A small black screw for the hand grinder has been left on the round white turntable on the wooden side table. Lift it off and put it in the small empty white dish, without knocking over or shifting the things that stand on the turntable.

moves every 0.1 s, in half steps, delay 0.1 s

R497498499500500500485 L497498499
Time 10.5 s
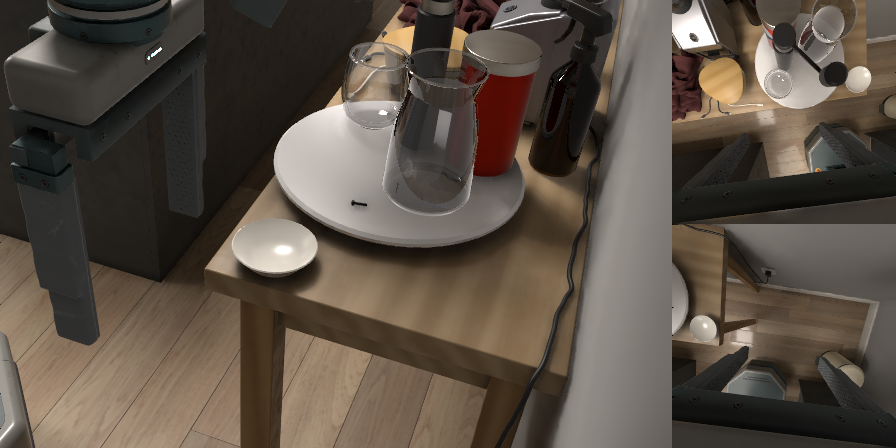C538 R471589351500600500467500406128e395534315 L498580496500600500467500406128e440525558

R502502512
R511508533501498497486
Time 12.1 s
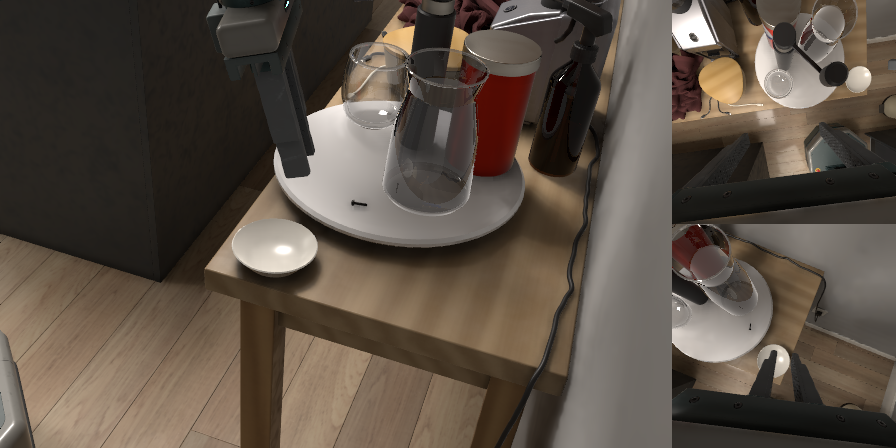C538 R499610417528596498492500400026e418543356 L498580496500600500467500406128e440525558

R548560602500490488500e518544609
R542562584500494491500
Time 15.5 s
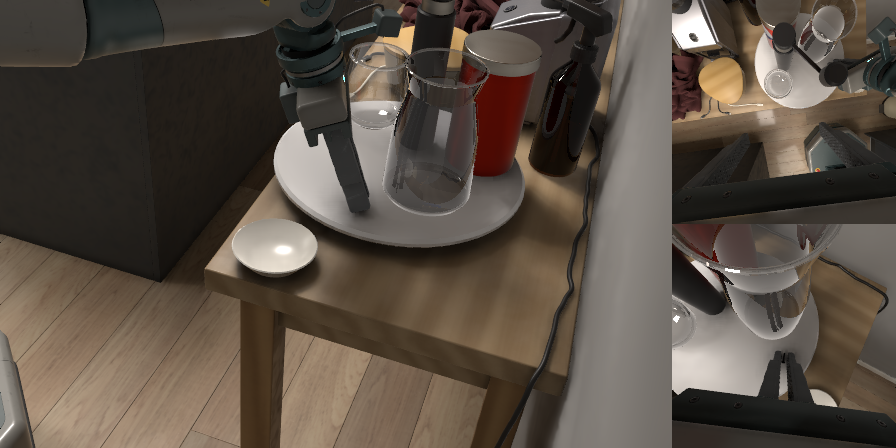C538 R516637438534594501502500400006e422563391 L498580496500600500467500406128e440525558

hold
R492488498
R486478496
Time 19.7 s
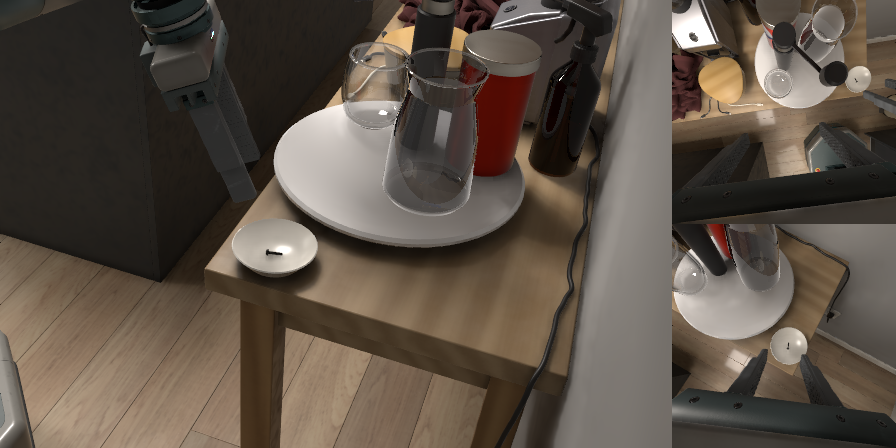C538 R483619424535594501502500400060e417548350 L498580496500600500467500406128e440525558

R495494498500500500500
hold
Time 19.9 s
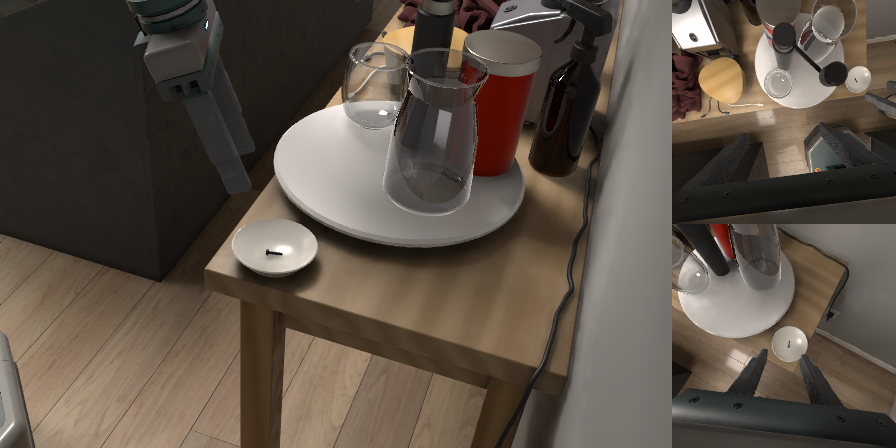C538 R482618424535594501502500400060e417547350 L498580496500600500467500406128e440525558

R497498499
hold
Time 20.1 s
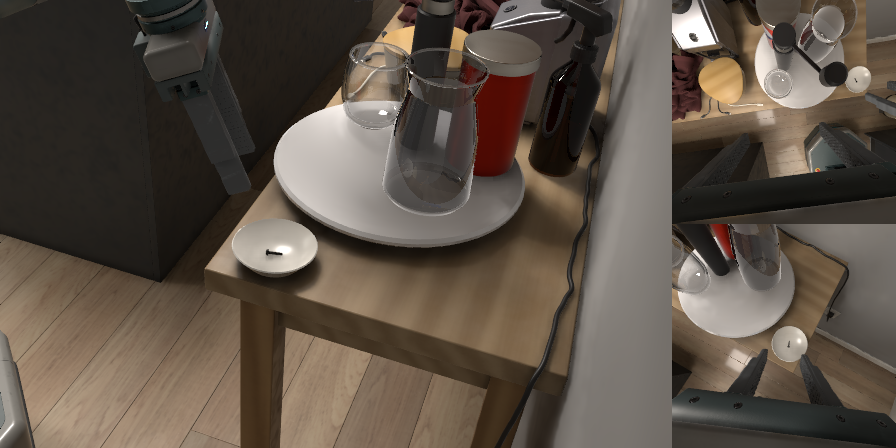C538 R482618424535594501502500400060e417547350 L498580496500600500467500406128e440525558

hold
hold
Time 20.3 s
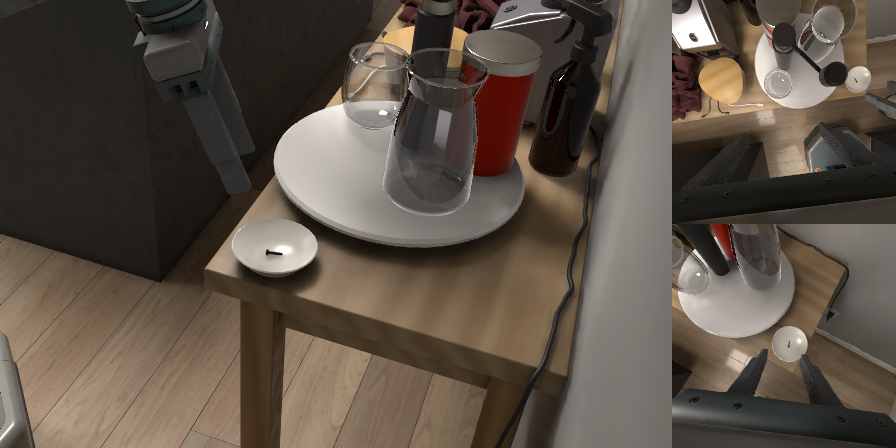C538 R482618424535594501502500400060e417547350 L498580496500600500467500406128e440525558

hold
hold
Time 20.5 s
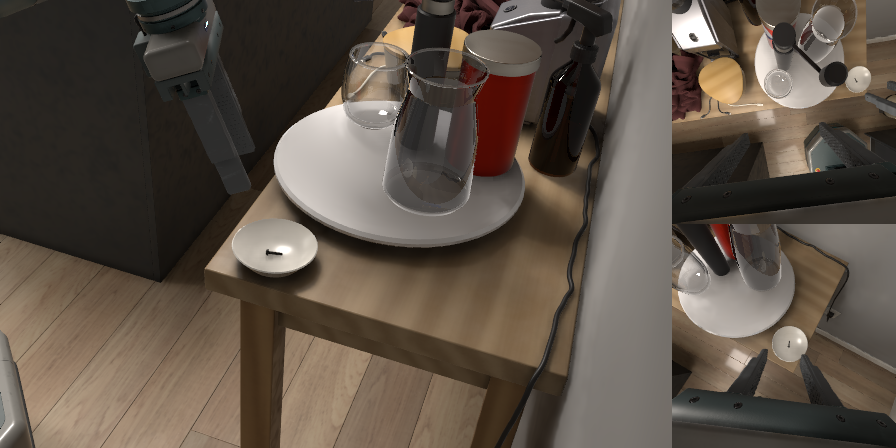C538 R482618424535594501502500400060e417547350 L498580496500600500467500406128e440525558

done
